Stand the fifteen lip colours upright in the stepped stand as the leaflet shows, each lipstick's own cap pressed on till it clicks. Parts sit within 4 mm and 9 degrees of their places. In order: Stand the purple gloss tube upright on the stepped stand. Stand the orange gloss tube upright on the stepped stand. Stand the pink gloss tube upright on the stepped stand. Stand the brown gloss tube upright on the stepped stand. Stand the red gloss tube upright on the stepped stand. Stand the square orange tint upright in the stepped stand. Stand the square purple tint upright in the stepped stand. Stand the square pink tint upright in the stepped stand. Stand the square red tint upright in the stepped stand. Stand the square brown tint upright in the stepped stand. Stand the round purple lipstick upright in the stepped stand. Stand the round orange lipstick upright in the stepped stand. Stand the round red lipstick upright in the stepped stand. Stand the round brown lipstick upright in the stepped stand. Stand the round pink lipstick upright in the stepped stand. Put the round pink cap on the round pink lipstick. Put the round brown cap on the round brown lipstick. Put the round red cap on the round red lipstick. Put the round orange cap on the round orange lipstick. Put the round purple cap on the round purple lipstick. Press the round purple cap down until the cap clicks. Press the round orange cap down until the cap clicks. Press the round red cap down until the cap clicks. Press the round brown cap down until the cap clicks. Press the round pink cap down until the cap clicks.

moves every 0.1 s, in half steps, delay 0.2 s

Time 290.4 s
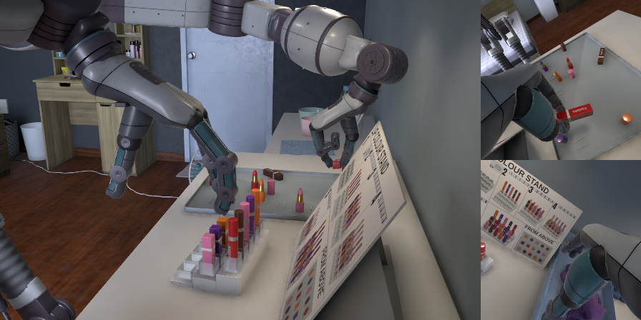C517 R478554388500600500598500478119t521486652i530630654m506630655e368496313 L553583515517599504597484484003t521460653i524427655m509445580e491499579

L410476452457456496500
L405482449457456496500e437516604
L403486448457456496500e434516599
L402490444457456494500e429518592
L402494444457456494500e426524587
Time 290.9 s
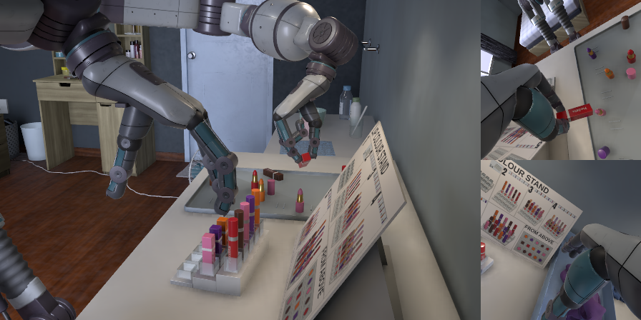C517 R478554388500600500598500478119t521486652i530630654m506630655e368497313 L530576501527594480593480530004t521459653i524427655m509444579e476502606

L402498446457456494500e427522578
L405502447458456494500e433522568
L412504451458458494500e439518556
L422506456460462493500
L440506466467470495500
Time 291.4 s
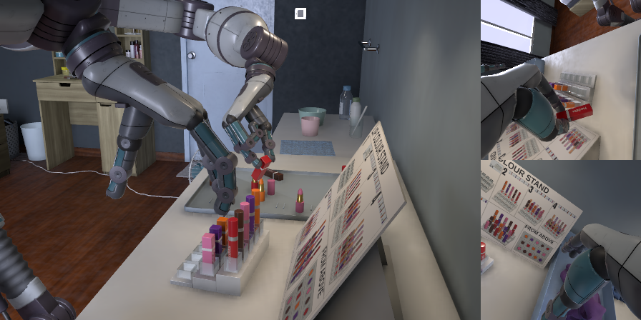C517 R478554388500600500598500478119t521486652i530630654m506630655e368497313 L507575486545582464572491569004t521459653i524427655m509444579e460506624

L455506474474478497500
L467508481480482497500
L470510482482484497500
L470510482482482497500
L471510481482482495500e471560507
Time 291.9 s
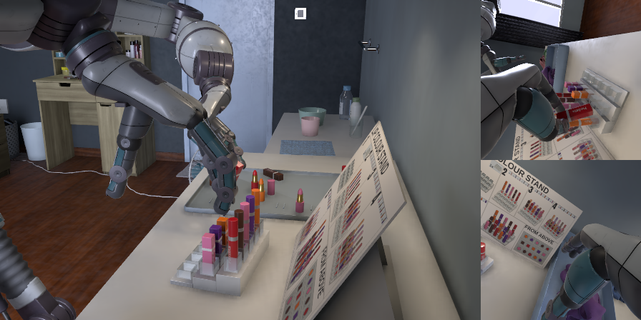C517 R478554387500600500598500478119t521486652i530630654m506630655e368497313 L495576478557571459553506585004t521459653i524427655m509444579e453512628

L474510483482482495500e468566505
L476510484482482495500e465570502
L478514483482482497500e462580499
L486514481482482495500e460584493
L488518481482480495500e457588488
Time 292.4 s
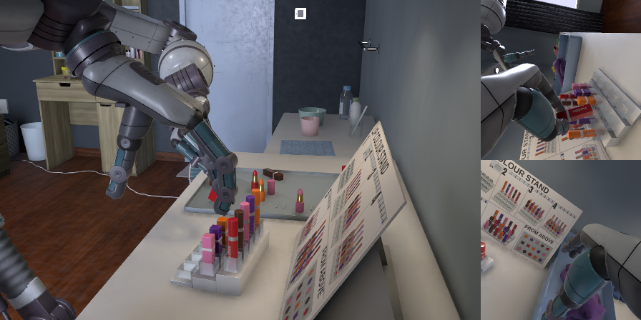C517 R478554387500600500598500478119t521486652i530630654m506630655e368497313 L488578474566563459539517590004t521459653i524427655m509444579e445529629

L492518481482480495500e454590485
L514530477486482496500e463592474
L542544473491488497500e478584463
L549540475495494497500e496556466
L539530484e504528478
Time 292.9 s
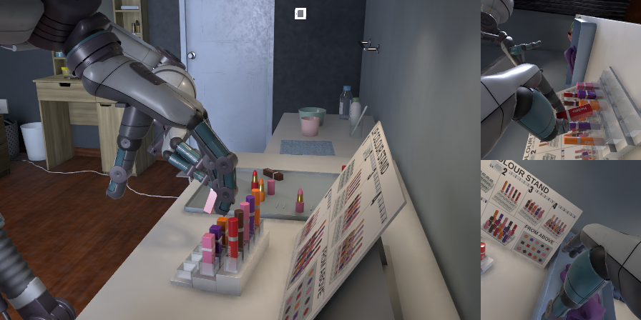C517 R478554388500600500598500478119t521486652i530630654m506630655e368497313 L489583468574556462525529592004t521459653i524427655m509444579e437550623

L523514493499498498500t503487496i502514495e505512488
L508504498t503492498i502510497m500500499
Lt503495499i501506498
Lt502495499m500501500
hold
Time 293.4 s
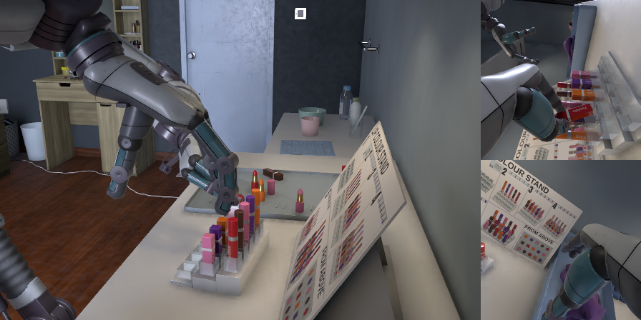C517 R478554387500600500598500478119t521486652i530630654m506630655e368497313 L496588466575554463524530592004t522460653i524427655m509444579e438554620

L499504498m500500501
L501508498500498500500
L501512498
L504508501500498500500
L507504504
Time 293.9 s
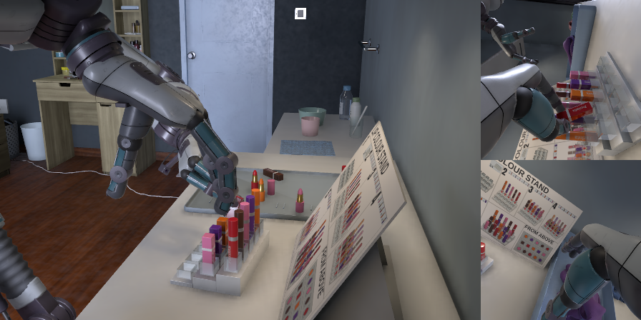C517 R478554387500600500598500478119t521486652i530630654m506630655e368497313 L496589465576554464523530593005t523461653i524427655m509444579e437555619

L509502503
L509502503
L504502501501500496500
L498504499503500491500
L491506497507500488500
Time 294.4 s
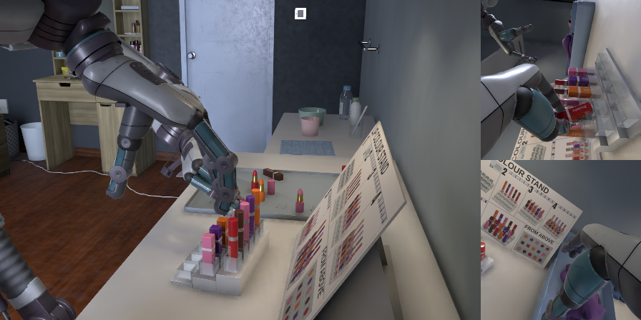C517 R478554387500600500598500478119t521486652i530630654m506630655e368497313 L498590466576554464522530593005t523461653i524427655m509444579e437555620

L490504495508500485500
L488504495508500485500
L488506493508500485500
L488506495508500485500t500494498
L488506495508500485500
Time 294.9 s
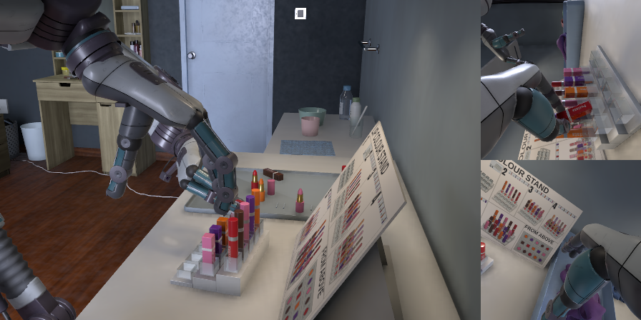C517 R478554387500600500598500478119t521486652i530630654m506630655e368497313 L496591465582547467526522594005t523461653i524427655m509444579e435559618

L488506493506500486500
L489508493507500488500
L490508495507500488500
L491506497507500488500
L491508497505500490500
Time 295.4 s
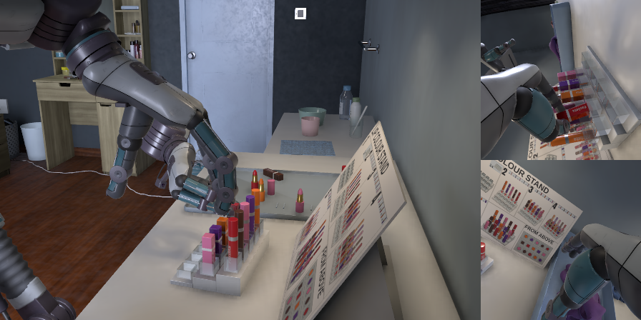C517 R478554387500600500598500478119t521486652i530630654m506630655e368497313 L493592464587538469528512595005t522461653i524427655m509444579e433563616

L493510496503500491500
L495512497502500493500
L496512499503500495500
L498510499
hold
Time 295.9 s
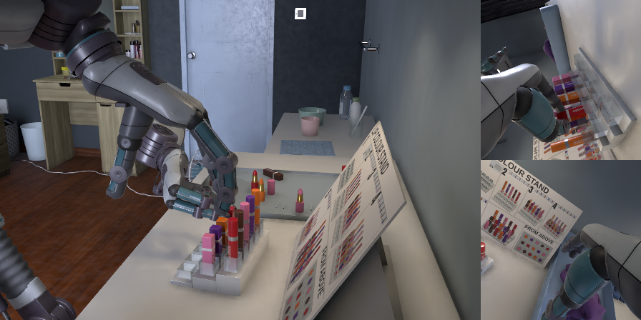C517 R478554387500600500598500478119t521486652i530630654m506630655e368497313 L491595463590532471529506595005t522461653i524427655m509444579e431566615

hold
hold
Lt500496499i500504499
Lt500499500i500501500
Lt500501500i500499500
hold
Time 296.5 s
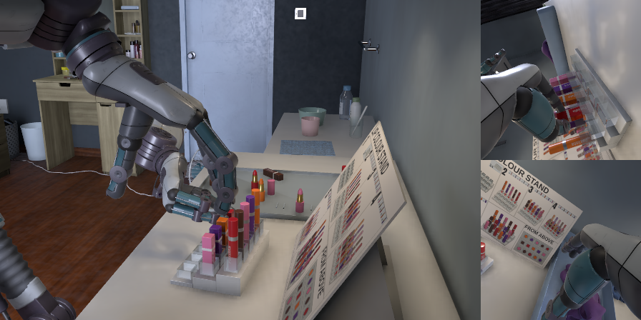C517 R478554387500600500598500478119t521486652i530630654m506630655e368497313 L491596463590532471529505596005t522461653i524426655m509444579e431567614

Lt500501500i500499500
Lt500501500i500499500
Lt500504500i499496500
Lt500507500i498490500m500502504
Lt500506500i498488500m500500505
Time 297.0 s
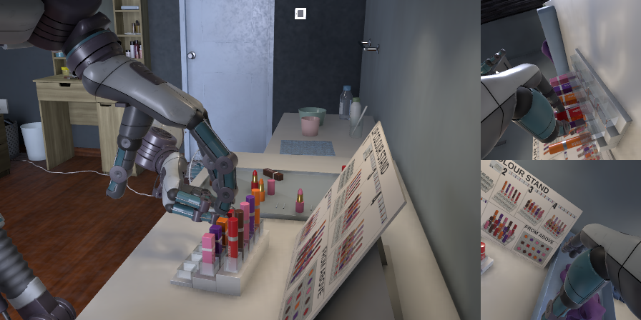C517 R478554387500600500598500478119t521486652i530630654m506630655e368497313 L491596463590532471529505595008t522463653i524425655m509444579e431567614

L500500500t500503500i498487500m500501508
Li498487500m500500504
Lt500499500m500500503
Li499490501m500500503
hold
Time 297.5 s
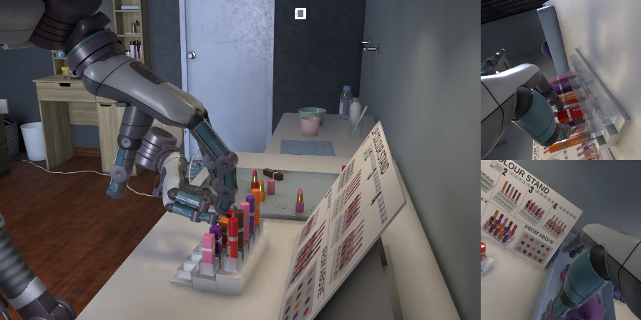C517 R478554388500600500598500478119t521486652i530630654m506630655e368497313 L491596463590532471529505596017t521469653i523418653m509445587e430567615

L501500498i499491502m500500503
Lm500500503
L501500498i498491502
L502502499i498492502m500500502
L501502502i498493502
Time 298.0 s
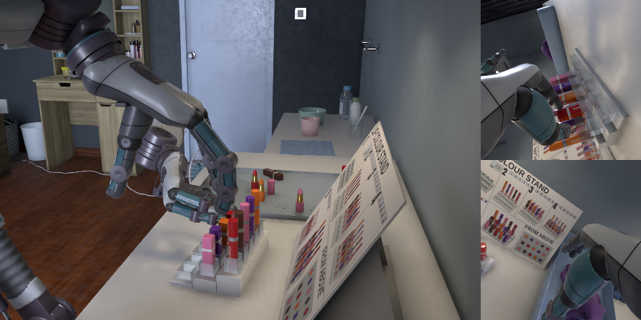C517 R478554388500600500598500478119t521486652i530630654m506630655e368497313 L491596463590532471529505595017t521468653i523415654m509446591e430566615

L501500504i499495501m500500501
L503494503i499496501
L502478501i500498500
L502460506502500499500i500500501
L505440517506502505500i500502500
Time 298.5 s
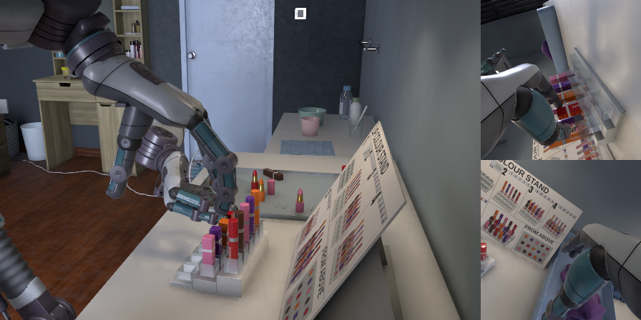C517 R478554387500600500598500478119t521486652i530630654m506630655e368497313 L492595464590532471529505595020t521468653i522410656m509446593e431565616

L511436530510504512500i501505499
L521456548515508521500i501506498e551390543
L525480562518510526500e535384548
L526492567521512527500e523388548
L526498565521512527500e516400539
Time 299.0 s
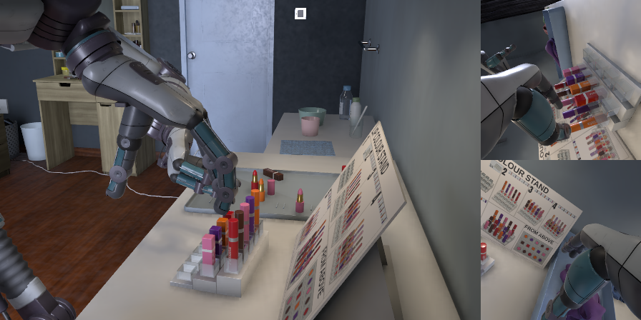C517 R478554387500600500598500478119t521486652i530630654m506630655e368497313 L494583472586542470533500595017t521468653i523415655m509446593e441543625

L528502565518510526500e512406532
L527504563516508525500e510408528
L528504565516508525500e508416521
L526506565518508524500
L529506569517508522500
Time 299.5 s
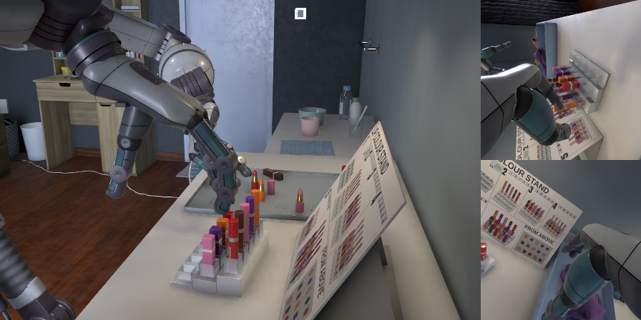C517 R478554387500600500598500478119t521486652i530630654m506630655e368497313 L500584489571564472542494591017t521468653i523416654m509446593e443520633

L531508576518510524500
L538510591521512529500
L543510608524512532500
L548512617525514536500
L551514621525514536500
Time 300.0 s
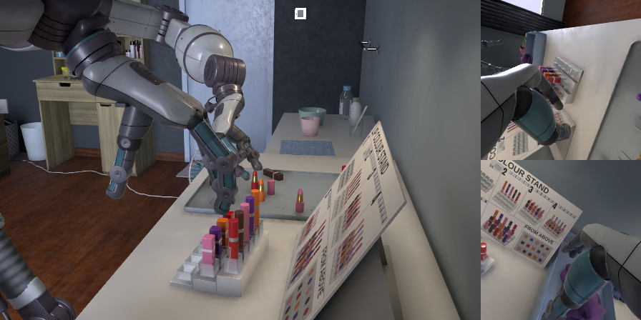C517 R478554387500600500598500478119t521486652i530630654m506630655e368497313 L507586510553582478552489585017t521468653i523416654m509446593e441509637

L551516621528514538500e528494483
L551516621530514539500e542496473
L550514619533516540500e555504461
L550518619536518544500e566510449
L550522610537518545500e579516435
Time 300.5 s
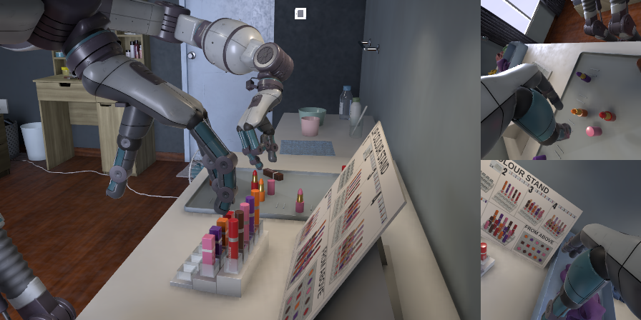C517 R478554387500600500598500478119t521486652i530630654m506630655e368496313 L517590542522597493566491574017t521468653i523416654m509446593e448508633

L547526601539518547500e589512421
L537536581535516540500e581514422
L527548557528512529500e566522428
L514554533520508519500
L506550513
